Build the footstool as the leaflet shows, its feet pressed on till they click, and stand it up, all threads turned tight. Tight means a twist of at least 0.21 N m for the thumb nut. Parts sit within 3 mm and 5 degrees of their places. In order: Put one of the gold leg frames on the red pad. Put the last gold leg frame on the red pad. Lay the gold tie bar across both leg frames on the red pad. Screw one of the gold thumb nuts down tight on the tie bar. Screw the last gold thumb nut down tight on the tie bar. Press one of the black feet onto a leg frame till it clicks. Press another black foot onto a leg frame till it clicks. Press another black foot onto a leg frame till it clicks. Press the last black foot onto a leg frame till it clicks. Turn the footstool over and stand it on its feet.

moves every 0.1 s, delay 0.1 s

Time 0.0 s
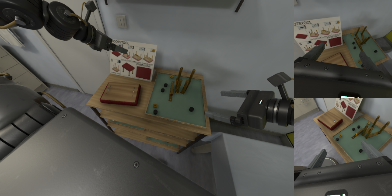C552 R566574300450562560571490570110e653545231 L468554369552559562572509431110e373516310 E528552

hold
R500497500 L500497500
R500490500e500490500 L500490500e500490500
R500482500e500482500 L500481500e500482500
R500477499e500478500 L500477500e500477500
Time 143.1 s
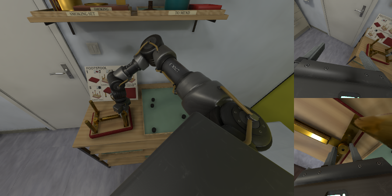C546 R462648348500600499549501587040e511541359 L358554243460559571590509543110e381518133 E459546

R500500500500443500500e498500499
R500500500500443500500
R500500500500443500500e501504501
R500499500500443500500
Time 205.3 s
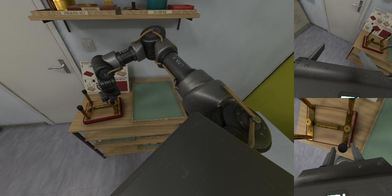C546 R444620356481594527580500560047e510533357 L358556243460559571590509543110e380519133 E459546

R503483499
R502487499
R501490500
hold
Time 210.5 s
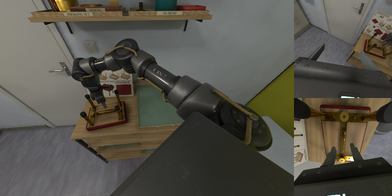C546 R429630356501600505547503412044e485540343 L358556243460559571590509543110e380519133 E459546

R495505500497515501500
R495504500498513501500
R496503500498509501500
R498502500499506500500
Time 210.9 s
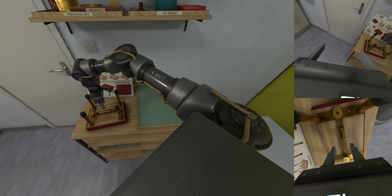C546 R427632355500600501528501404044e483545342 L358556243460559571590509543110e380519133 E459546

hold
hold
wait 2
R500505500
R500512500
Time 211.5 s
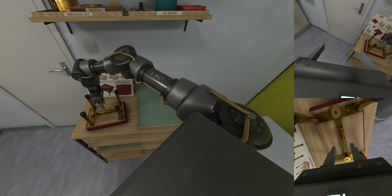C546 R426633355501600500525500403044e483546341 L358556243460559571590509543110e380519133 E459546

R499522501500500501500
R499528502
R499531501
R500528500500499500500
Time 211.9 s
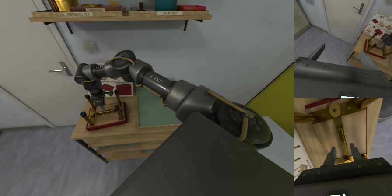C546 R426641356500600500525500403044e482551341 L358556243460559571590509543110e380519133 E459546

R500521500
R500513500
R500506500
hold
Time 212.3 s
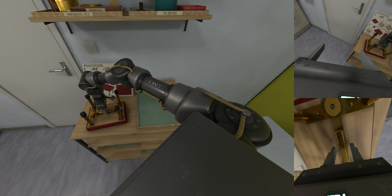C546 R426650356500600500526500403044e481558339 L358556243460559571590509543110e380519133 E459546

hold
R500500500500500500460
R500500500500500500460
R500500500500500500460
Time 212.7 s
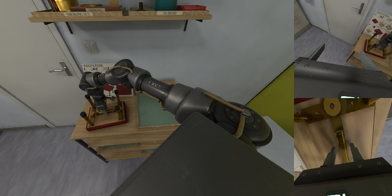C546 R426650356500600500526500403043e481558339 L358556243460559571590509543110e380519133 E459546

R500500500500500500463
hold
hold
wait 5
Re500504500
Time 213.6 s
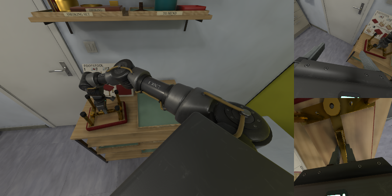C546 R426650356500600500525500403019e480558339 L358556243460559571590509543110e380519133 E459546

Re501508500
Re502510499
R500499500
R500497500
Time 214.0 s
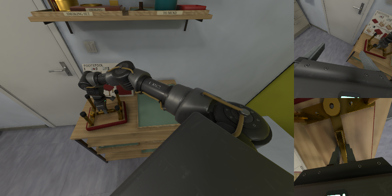C546 R426650356500600500525500403019e481560339 L358555243460559571590509543110e380519133 E459546

R500493501
R501486504
R501479508501498501500
R502473513502497501500
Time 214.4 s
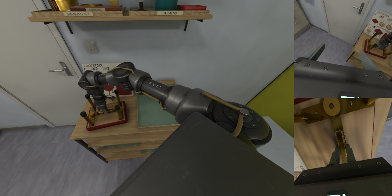C546 R426649356500600500526499403019e481560338 L358556243460559570590509543110e381519132 E459546

R503469515504497502500
R503472517508498503500
R502479516512498504500
R501487513515498504500
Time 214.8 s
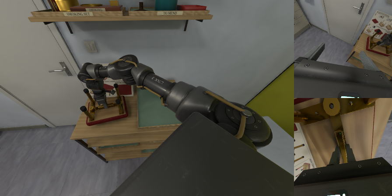C546 R427640362497600506530506405019e485554343 L358556243460559571590509543110e381519133 E459546

R500489509516498505500
R500490506517499506500
R500490506518499506500
R500491505518499506500
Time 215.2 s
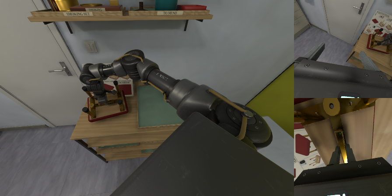C546 R427637367490595528530530410019e491551347 L358556243460559571590509543110e381519132 E459546

R500491505518499506500
R500491505518499506500
R500491505518499506500
R500492504518499506500
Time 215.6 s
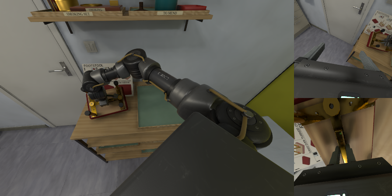C546 R426635370481584552527555421019e492551348 L358556243460559570590509543110e381519132 E459546

R500493504518500506500
R500494504519500506500
R501494505519499506500
R500495503519499506500
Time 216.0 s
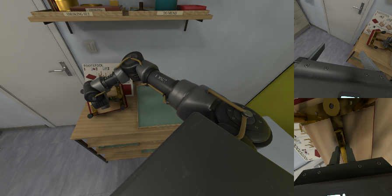C546 R426634373475566571522575438019e489554346 L358556243460559570590509543110e381519132 E459546

R501496504519499506500
R500497503519499506500
R500498504519499506500
R500499503519500507500
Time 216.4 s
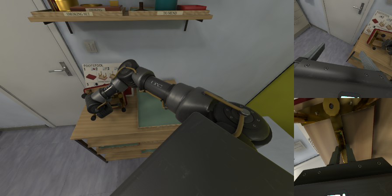C546 R426634375468543585515590460019e485561342 L358556243460559570590509543110e381519132 E459546

R499501502519499507500e494537484
R500503502519499506500e506544491
R501503502518500506500e509540494
R503502503516500506500
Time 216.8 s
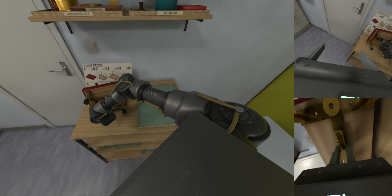C546 R425636376464517592506599485019e483576336 L358556243460559570590509543110e381519133 E459546

R502501501514500505500e502520492
R501499500510500503500
R501498500506500502500
R501497500503500501500e501502500
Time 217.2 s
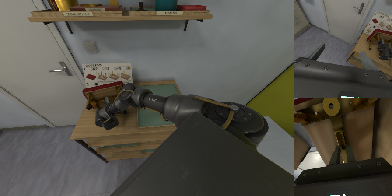C546 R426638377464497593499600503019e484585333 L358556243460559570590509543110e381519132 E459546

Re502501501
hold
hold
hold
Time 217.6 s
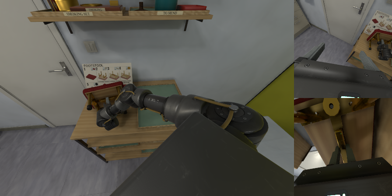C546 R426638377464495593499600504019e484586333 L358556243460559570590509543110e381519132 E459546

hold
R500497499
R500499499
R501500499
R501501499
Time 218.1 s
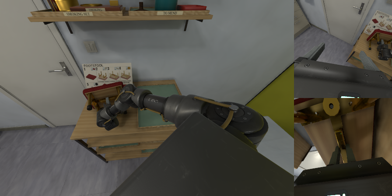C546 R425639377464495593499600505019e484586333 L358556243460559570590509543110e381519132 E459546

R500502499
R500502499
R501502499
R501503500
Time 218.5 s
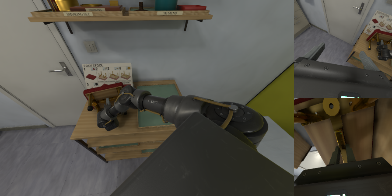C546 R425640378464494593498600505019e483587332 L358556243460559571590509543110e380519133 E459546

R501505500
R500498501500500500500
R500498501
hold
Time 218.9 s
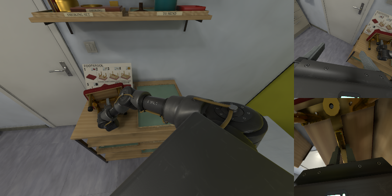C546 R425640378464493593498600506019e483587331 L358556243460559571590509543110e380519133 E459546

hold
hold
hold
hold
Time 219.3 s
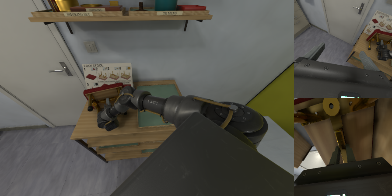C546 R425640378464494593498600506019e483587332 L358556243460559571590509543110e380519133 E459546

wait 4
R501500500500500500525
hold
hold
hold
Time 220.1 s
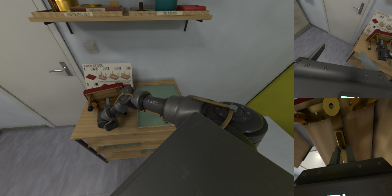C546 R425640378464494593498600506019e483587332 L358556243460559571590509543110e380519133 E459546

hold
hold
hold
hold
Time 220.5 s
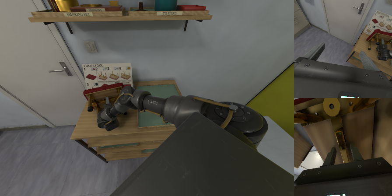C546 R425640378464494593498600506044e483587332 L358556243460559571590509543110e380519133 E459546

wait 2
R501500497
R502500495
R502500495e507501507
R501500498e510497512
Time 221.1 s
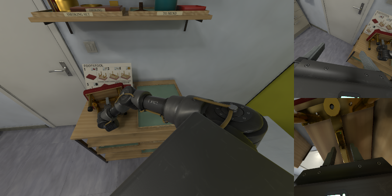C546 R426640377464494593498600506044e484588332 L358556243460559571590509543110e380519133 E459546

Re510495514
Re509494513
R500500500500499500500e508494511
Re506493510
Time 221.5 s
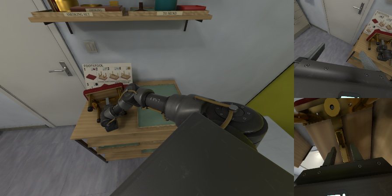C546 R426641376464494593498600506044e488586337 L358556243460559571590509543110e380519133 E459546

hold
Re505494507
hold
R501499500500500500540e504495506
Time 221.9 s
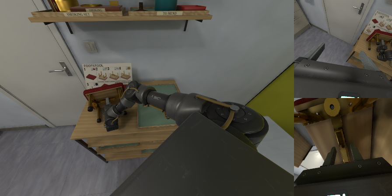C546 R426641376464494593498600506044e490584340 L358556243460559571590509543110e380519133 E459546

R503500492
R506500484
R509501475
R511501472499500500500
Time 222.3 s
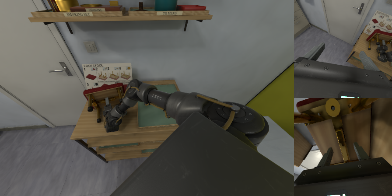C546 R427641373464494593498600506073e491584341 L358556243460559571590509543110e380519133 E459546

R510500475497499499500
R508496482494499498500
R505492491490498498500
R502489499486498497500
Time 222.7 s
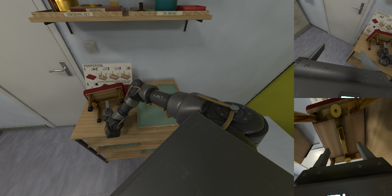C546 R431640363463499593500600501084e494585343 L358556243460559571590509543110e380519133 E459546

R499486506483497497500
R498484509482497496500
R497483509481496496500
R497484508481496496500
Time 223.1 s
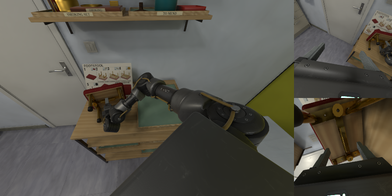C546 R431635364461521589505598479084e505581352 L358556243460559571590509543110e380519133 E459546

R498484507482497497500
R498485506484497497500
R497486506486497498500
R497486506487497498500
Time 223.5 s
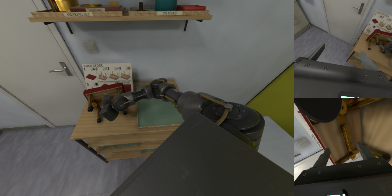C546 R430629367459546579512589455084e522593354 L358556243460559571590509543110e380519133 E459546

R498486505488498498500
R498486505487498498500
R498486506487498497500
R500487507485498497500
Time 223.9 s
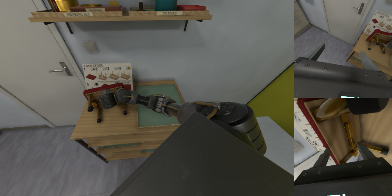C546 R429623370458561567517578440084e523615339 L358556243460559571590509543110e380519133 E459546

R499486507484498497500e449514449
R499486507482498496500
R498487508481498495500
R497488510481497496500
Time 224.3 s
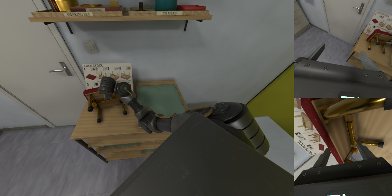C546 R429618373459576550523562425084e503622317 L358556243460559571590509543110e380519133 E459546

R495490512481497496500
R495492515481497495500
R495493516481497495500
R497493516481497496500
